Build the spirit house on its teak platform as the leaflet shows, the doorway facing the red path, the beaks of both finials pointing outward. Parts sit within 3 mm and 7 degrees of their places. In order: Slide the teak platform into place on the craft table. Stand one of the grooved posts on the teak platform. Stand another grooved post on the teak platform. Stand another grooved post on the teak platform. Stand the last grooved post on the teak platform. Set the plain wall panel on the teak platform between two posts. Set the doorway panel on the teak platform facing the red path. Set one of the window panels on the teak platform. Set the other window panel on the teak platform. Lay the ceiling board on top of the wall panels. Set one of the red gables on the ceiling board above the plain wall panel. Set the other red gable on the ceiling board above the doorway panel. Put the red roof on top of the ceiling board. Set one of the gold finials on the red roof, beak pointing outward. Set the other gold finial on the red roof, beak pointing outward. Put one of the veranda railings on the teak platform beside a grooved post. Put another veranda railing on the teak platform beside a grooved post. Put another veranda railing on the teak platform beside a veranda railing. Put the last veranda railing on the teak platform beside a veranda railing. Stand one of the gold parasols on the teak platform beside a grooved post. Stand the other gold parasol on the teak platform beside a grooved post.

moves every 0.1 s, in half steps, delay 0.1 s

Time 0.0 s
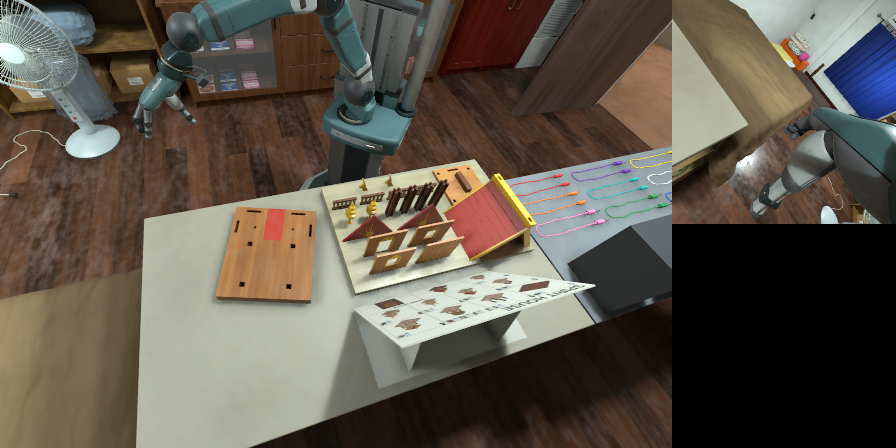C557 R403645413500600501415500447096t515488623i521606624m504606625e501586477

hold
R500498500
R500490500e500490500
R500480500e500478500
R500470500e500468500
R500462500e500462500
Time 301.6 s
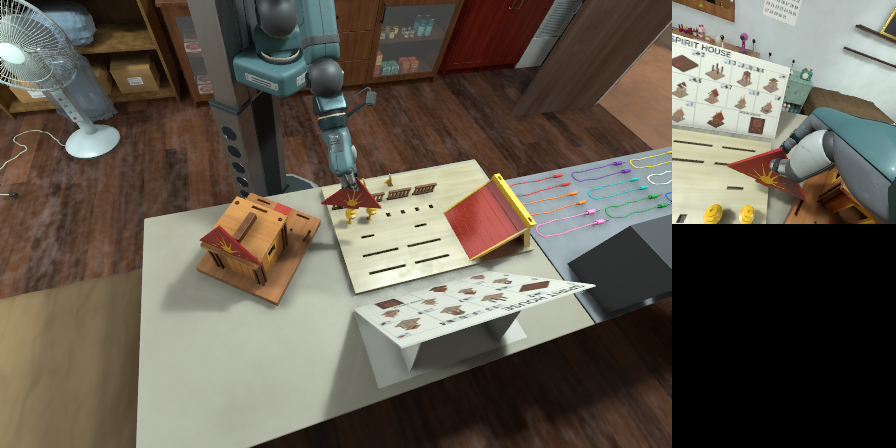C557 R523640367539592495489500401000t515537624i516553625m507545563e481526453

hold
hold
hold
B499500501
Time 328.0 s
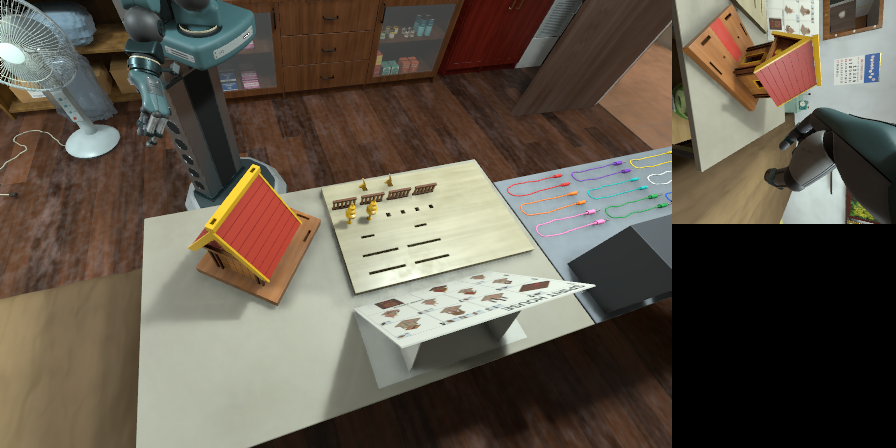C557 R394637396452579463560500420021t515522625i516571625m507543574e401522488

R484504506
hold
hold
hold
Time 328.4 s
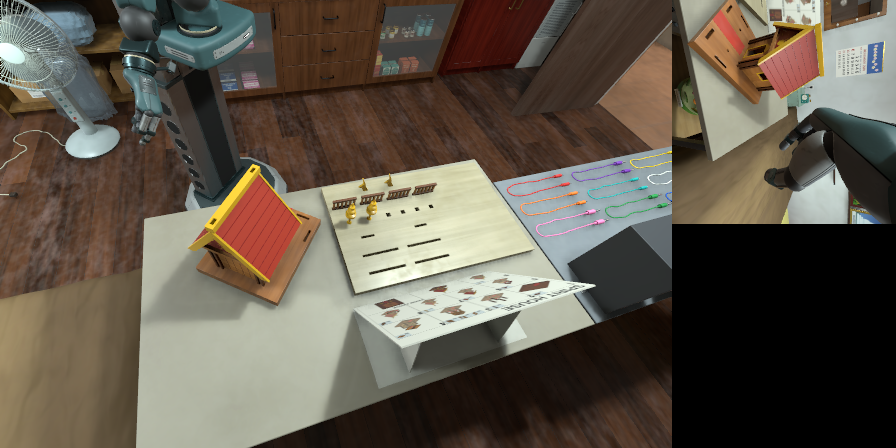C557 R392638396451579464559500420021t515522625i516571625m507543574e401522488

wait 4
B501500502
B505500509
B512500520
R503502499 B518500531
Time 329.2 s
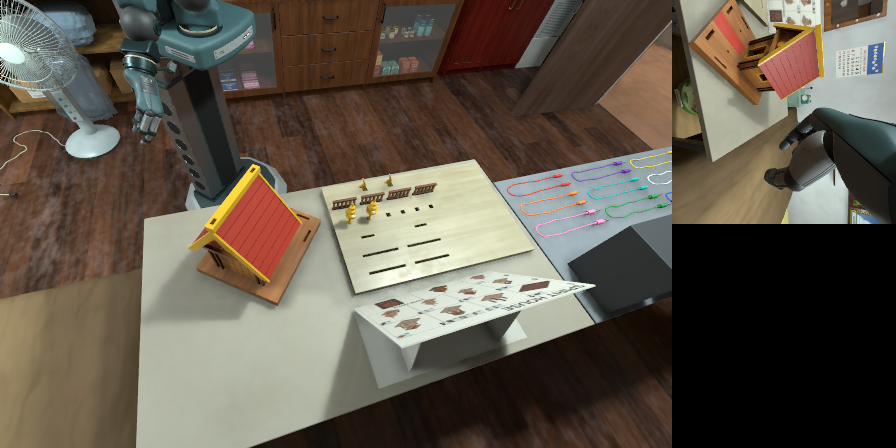C557 R395638396452579463561500421021t515522625i516571625m507543574e404522488

B523501540
B528501548
B533502555
R503500499 B537502562
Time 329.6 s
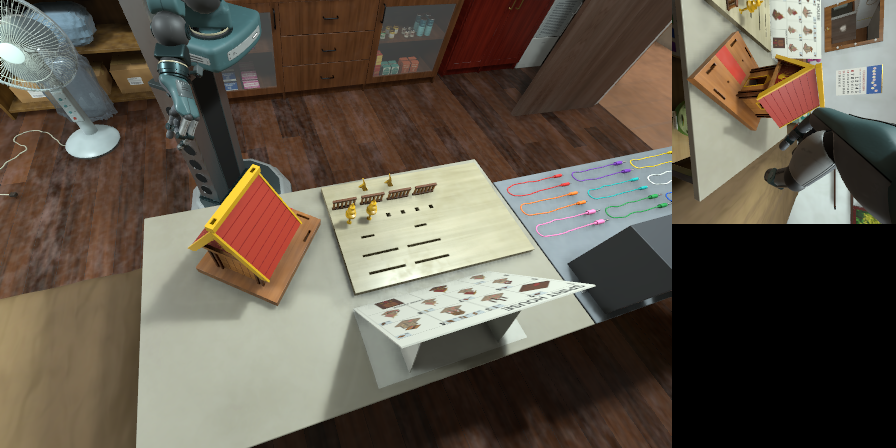C557 R422638394457579457571500429021t515522625i516571625m507543574e420523486

B540502568
B543503572
R502498501 B545503577
B545503578
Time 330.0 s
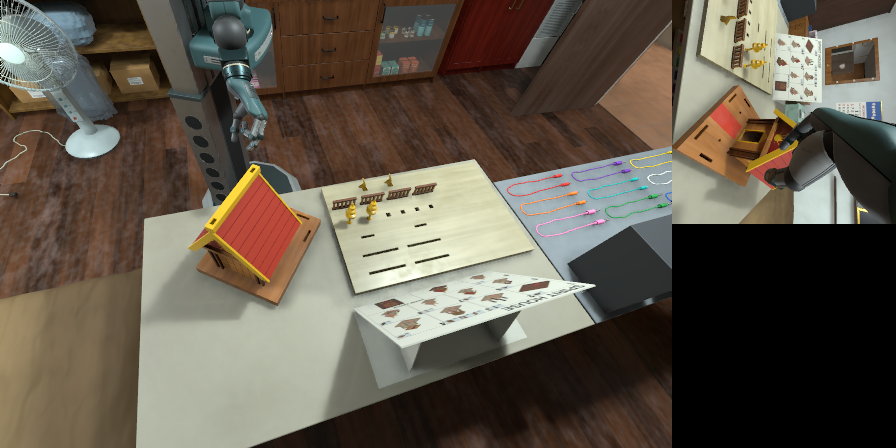C557 R466638398467579449584500446021t515522625i516571625m507543574e444523487

B545503578
B545504578
B544503575
B541503569
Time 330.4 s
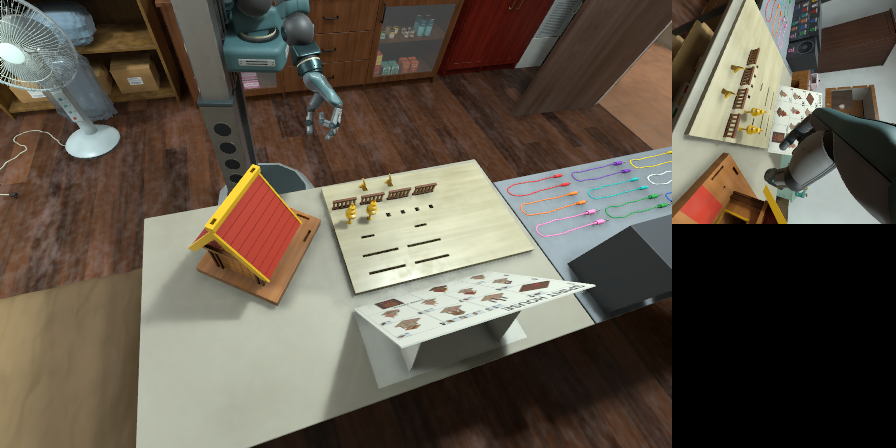C557 R518638416482579442596501471021t515522625i516571625m507543574e470522495

B538503565
R497500501 B535502559
B531502550
B525502543
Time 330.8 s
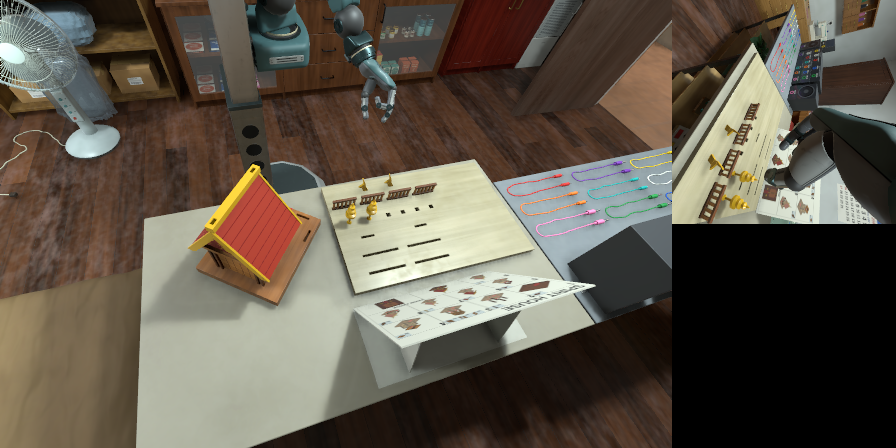C557 R550638436493579440599501489021t515522625i516571625m507543574e488522505

B520501534
B514501523
R498500499 B508501515
B503501506
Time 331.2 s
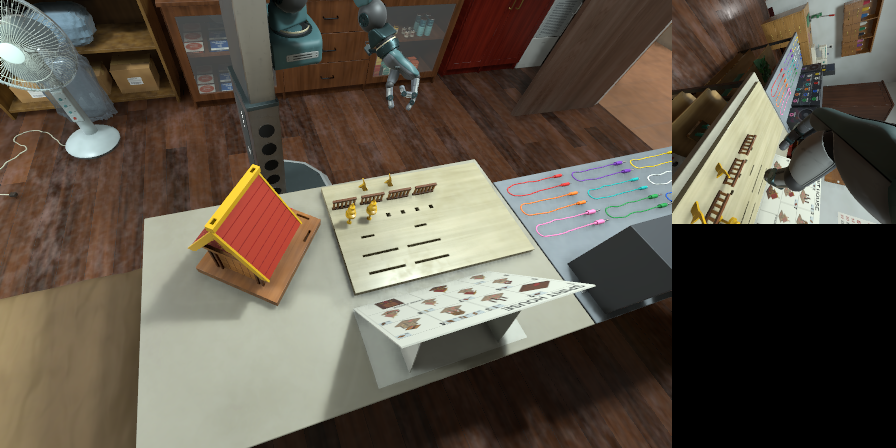C557 R562638446497579439600501497021t515522625i516571625m507543574e495523510

B505501499
B511501494
R504500501 B520501488
B527500481
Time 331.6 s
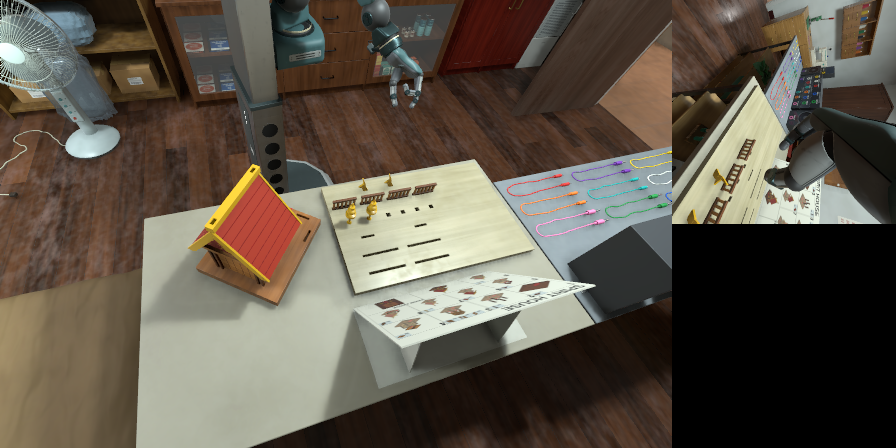C557 R564638447497579439600500496021t515522625i516571625m507543574e499523512

B534500474
R498500499500502500500 B540499470
B547499466
B552498463
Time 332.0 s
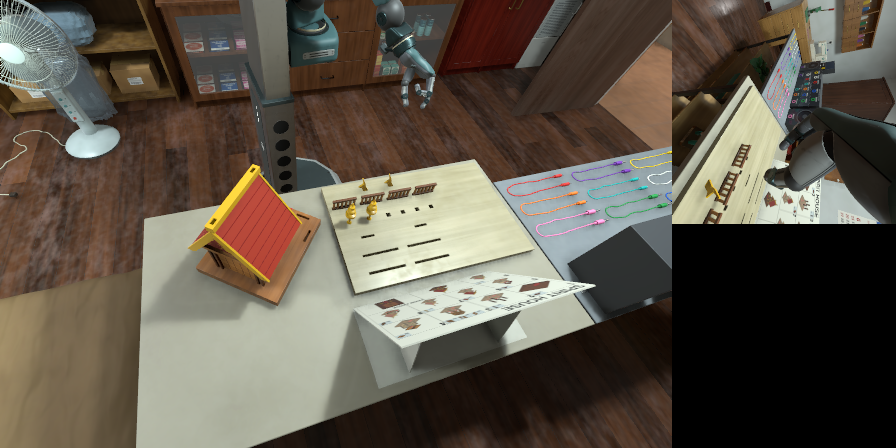C557 R573638447493579440599500489021t515522625i516571625m507543574e514522516

B557498461
B561497459
B564497457
B567497456
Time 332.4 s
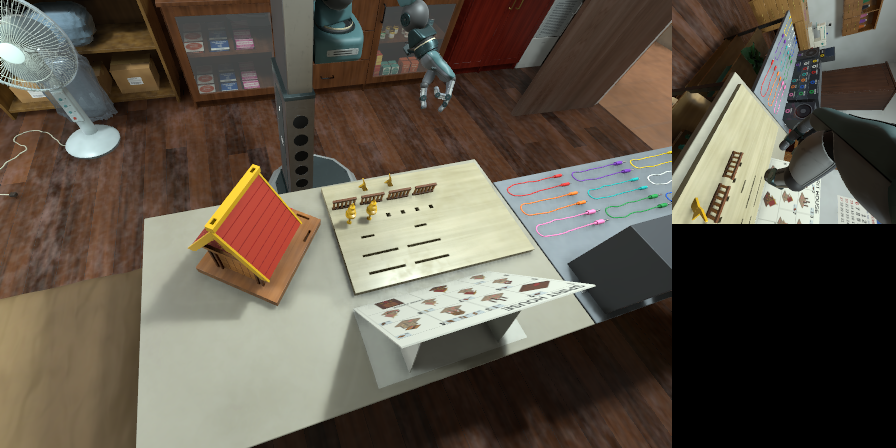C557 R590638445485579441597500476021t515522625i516571625m507543574e537522520

B569496456
B571496454
B571496456
B571496458
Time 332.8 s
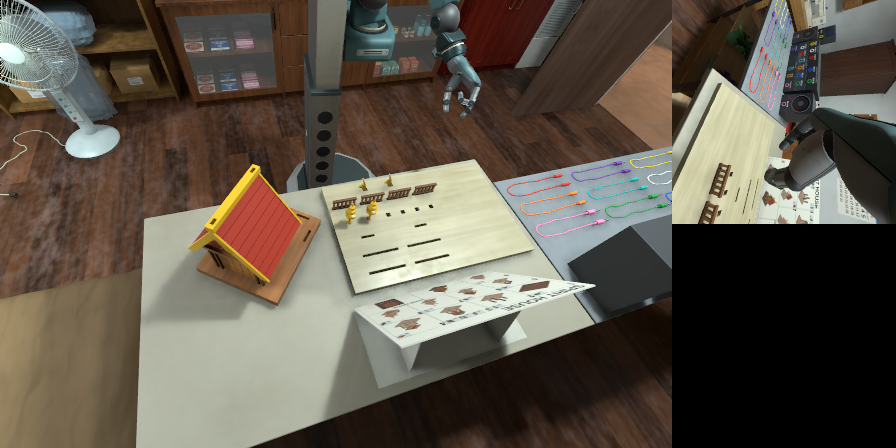C557 R607638440477579444593500463021t515522625i516571625m507543574e565522522

B570496459
B568497461
B564497463
R498500499 B561497464
